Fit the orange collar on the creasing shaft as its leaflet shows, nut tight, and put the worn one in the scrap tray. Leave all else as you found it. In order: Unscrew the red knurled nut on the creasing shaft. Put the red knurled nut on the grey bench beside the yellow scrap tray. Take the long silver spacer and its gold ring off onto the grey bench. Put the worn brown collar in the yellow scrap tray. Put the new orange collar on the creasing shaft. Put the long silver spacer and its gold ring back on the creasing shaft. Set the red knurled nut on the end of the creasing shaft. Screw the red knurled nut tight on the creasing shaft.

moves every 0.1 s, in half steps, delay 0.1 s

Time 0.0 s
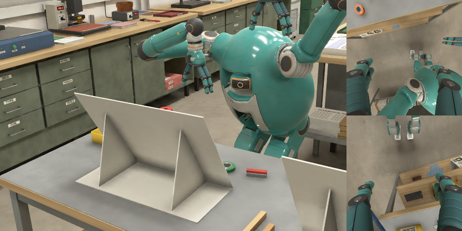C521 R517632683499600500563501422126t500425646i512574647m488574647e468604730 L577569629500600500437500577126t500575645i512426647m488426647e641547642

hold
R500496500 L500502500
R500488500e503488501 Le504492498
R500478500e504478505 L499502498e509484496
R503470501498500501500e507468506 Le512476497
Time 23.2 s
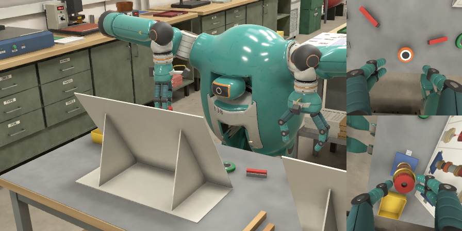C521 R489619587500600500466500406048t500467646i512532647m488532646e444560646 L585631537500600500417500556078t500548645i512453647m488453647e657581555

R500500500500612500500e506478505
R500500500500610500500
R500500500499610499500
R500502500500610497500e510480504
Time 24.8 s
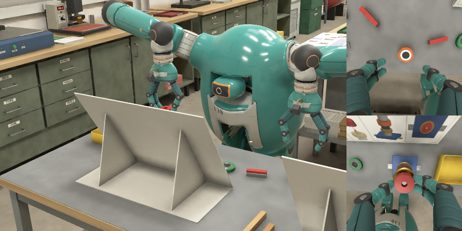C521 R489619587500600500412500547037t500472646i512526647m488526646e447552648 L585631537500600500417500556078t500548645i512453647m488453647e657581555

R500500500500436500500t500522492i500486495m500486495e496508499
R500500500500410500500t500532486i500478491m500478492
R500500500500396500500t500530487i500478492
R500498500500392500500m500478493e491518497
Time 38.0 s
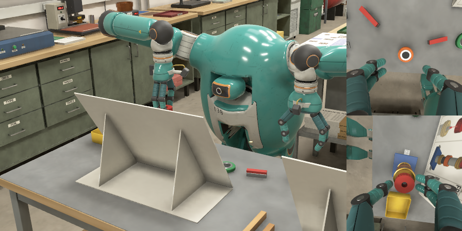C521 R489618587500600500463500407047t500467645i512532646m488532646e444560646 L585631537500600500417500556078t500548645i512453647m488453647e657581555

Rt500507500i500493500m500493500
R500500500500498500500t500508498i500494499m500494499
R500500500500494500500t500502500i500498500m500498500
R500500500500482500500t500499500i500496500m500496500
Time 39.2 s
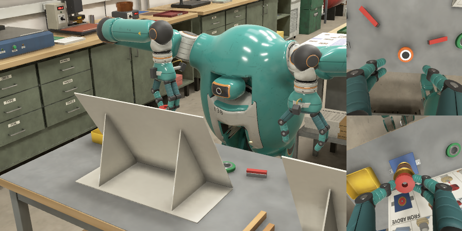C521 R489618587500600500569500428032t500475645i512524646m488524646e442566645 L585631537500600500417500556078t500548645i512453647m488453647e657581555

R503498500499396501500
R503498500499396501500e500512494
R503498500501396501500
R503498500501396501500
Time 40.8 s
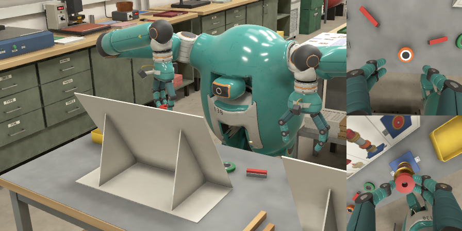C521 R489618587500600500454500589032t500475645i512524646m488524646e441578641 L585631537500600500417500556078t500548645i512453647m488453647e657581555

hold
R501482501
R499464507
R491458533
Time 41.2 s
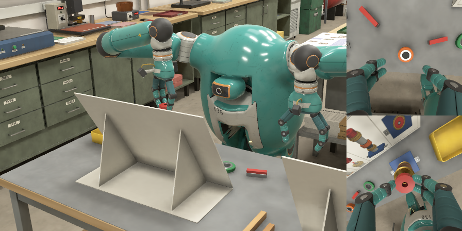C521 R489614587500600500453500588032t500475645i512524646m488524646e441576641 L585631537500600500417500556078t500548645i512453647m488453647e657581555

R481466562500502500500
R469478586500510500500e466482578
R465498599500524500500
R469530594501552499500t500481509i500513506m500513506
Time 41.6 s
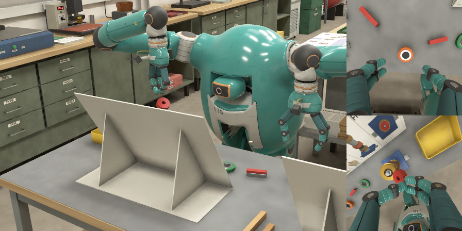C521 R484609601500600499458501591000t500500634i512506640m488506640e437574651 L585631537500600500417500556078t500548645i512453647m488453647e657581555

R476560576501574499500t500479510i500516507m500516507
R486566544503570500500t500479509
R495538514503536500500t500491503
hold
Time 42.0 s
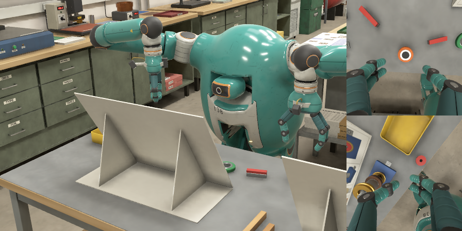C521 R480620615500600500502500600023t500480644i512520646m488520646e431576669 L585631538500600500417500556078t500548645i512453647m488453647e657581555

hold
R500500500500500500500
hold
Rt500498500i500502500m500503500
R500494500t500490500i500511500m500511500
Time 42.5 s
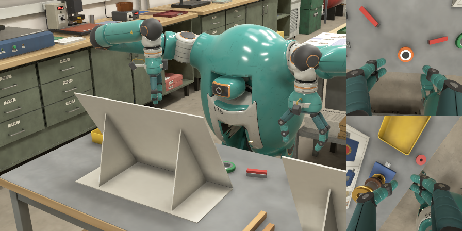C521 R480621615500600500504500600027t500477645i512521646m488521647e431576669 L585631537500600500417500556078t500548645i512453647m488453647e657581555

R500488500t500482500i500519500m500519500
R500480497500516500500t500479500i500521500m500521500
R503472494503540500500
R505468486504562498500
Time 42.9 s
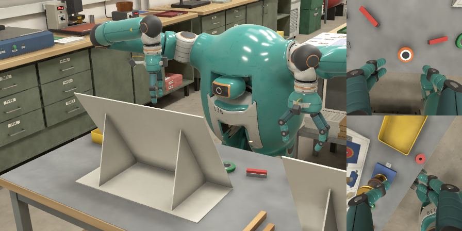C521 R480617614500600500512500599065t500458645i512540647m488540647e431575668 L585631537500600500417500556078t500548645i512453647m488453647e657581555

R508466474504580498500
R513470463503590497500e514472470
R515476454503592497500e518472463
R517484447503592497500e517480461
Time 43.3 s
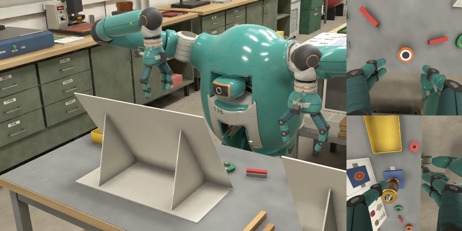C521 R482610607502600502572497569074t500454645i512545647m488545647e434569661 L585631537500600500417500556078t500548645i512453647m488453647e657581555

R516494444504592496500e518484460
R518498446501592496500
R517500447500592494500
R517500450498592496500
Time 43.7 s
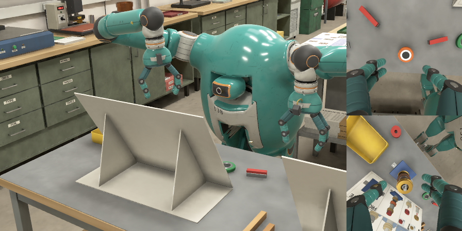C521 R486609596506600501599494515074t500454645i512545647m488545647e438566654 L585631537500600500417500556078t500548645i512453647m488453647e657581555

R515506454498592496500e516486477
R512514467498582496500e510488490
R505520480497564497500
R503520491499540499500
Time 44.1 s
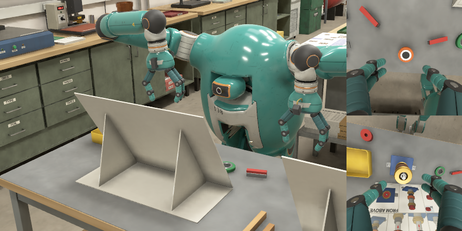C521 R489611588508600496588491454074t500454645i512545647m488545647e441564650 L585631537500600500417500556078t500548645i512453647m488453647e657581555

R501516499499516499500
R500524500500504500500
R500536500
R500552500
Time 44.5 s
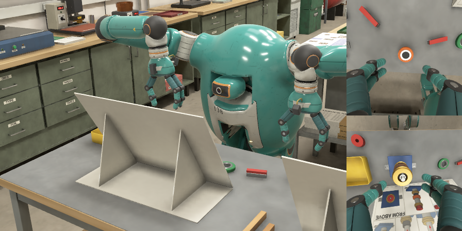C521 R489616587508600495582491443074t500454645i512545647m488545647e440565649 L585631537500600500417500556078t500548645i512453647m488453647e657581555

R500566500
R500560500
R500542500e494512503
R500526500e496504504
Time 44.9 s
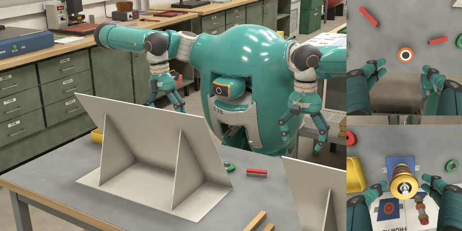C521 R489629587508600495582491443074t500454645i512545647m488545647e439572648 L585631537500600500417500556078t500548645i512453647m488453647e657581555

R500514500
R500508500
hold
hold
Rt500506500i500494500m500494500
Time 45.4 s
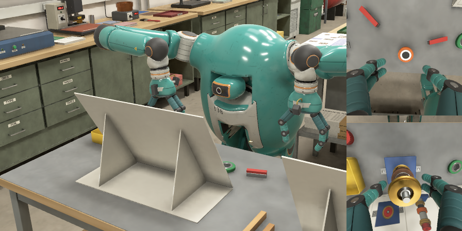C521 R489631587508600495582491443074t500454645i512545647m488545647e438572648 L585631537500600500417500556078t500548645i512453647m488453647e657581555

Rt500513500i500488500m500488500
Ri500488500m500488500
Rt500512500i500488500m500488500
Rt500512500i500488500m500488500
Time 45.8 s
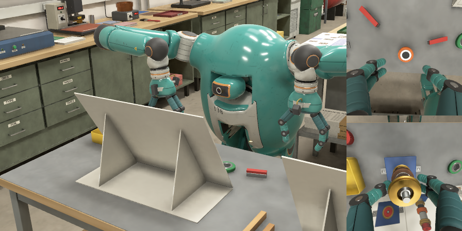C521 R489631587508600495582491443052t500465645i512534647m488534647e438572648 L585631537500600500417500556078t500548645i512453647m488453647e657581555

Rt500512500i500488500m500488500
Rt500506500i500495500m500495500
Rt500508497i500496498m500495498
Rt500519492i500488495m500488495
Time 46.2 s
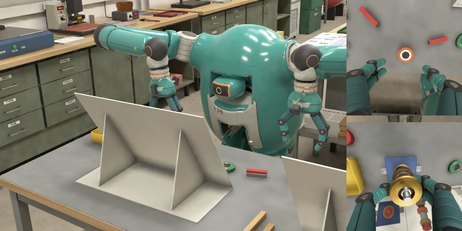C521 R489631587508600495582491443032t500474646i512524646m488524647e438572648 L585631537500600500417500556078t500548645i512453647m488453647e657581555

Rt500529486i500479492m500479492
R501494499t500529486m500479492
R501478499t500531486i500477492m500477491
R501458499t500530486
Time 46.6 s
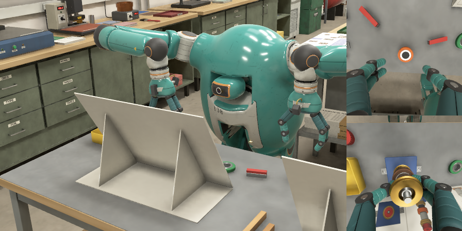C521 R489631587508600495582491443029t500476644i512522645m488523646e438572648 L585631537500600500417500556078t500548645i512453647m488453647e657581555

R501438499
R501422499
R506416497
R521424492500508500500
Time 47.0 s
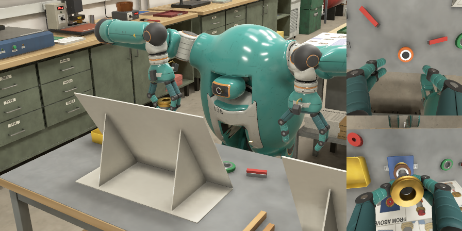C521 R489615587508600495582491443029t500477644i512522646m488522646e440566649 L585631537500600500417500556078t500548645i512453647m488453647e657581555

R555448482500526500500e533462468
R585474473500544500500e549460447
R601494468500556500500e559466437
R599512470500562500500e561474437
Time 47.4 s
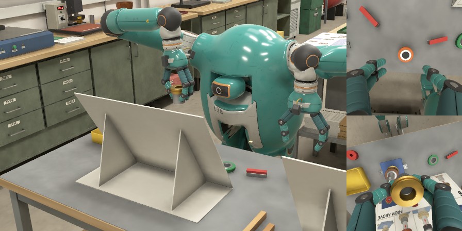C521 R502609582506600493566491426029t500477644i512522646m488522646e447560642 L585631537500600500417500556078t500548645i512453647m488453647e657581555

R581542474499566499500e553490446
R557570482499568499500e538506456
R529592492499566499500e521518468
R508606497500562497500e506532476
